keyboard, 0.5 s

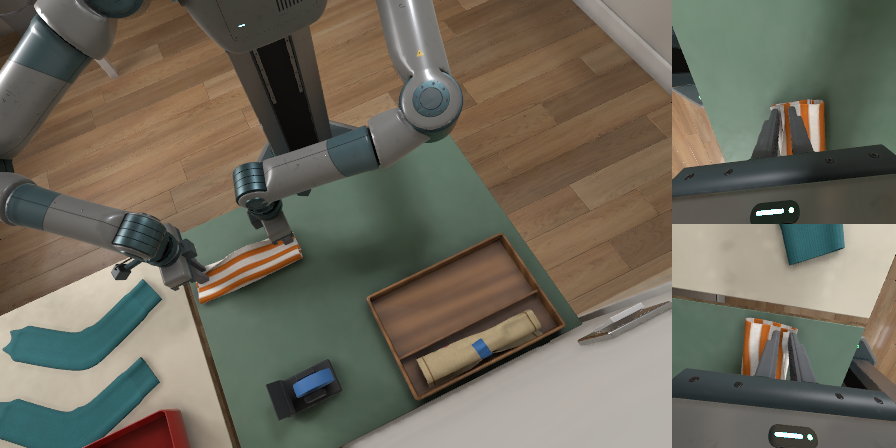R -422 904 258, 1 100 0, -42 0 91, 16. L -221 904 349, 0 100 0, 42 0 -91, 16. Base. Camera 1702, -10 92 38, 99 11 0

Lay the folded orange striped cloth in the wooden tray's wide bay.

R> a6 r25 w14 q8 L> a6 r16 w15
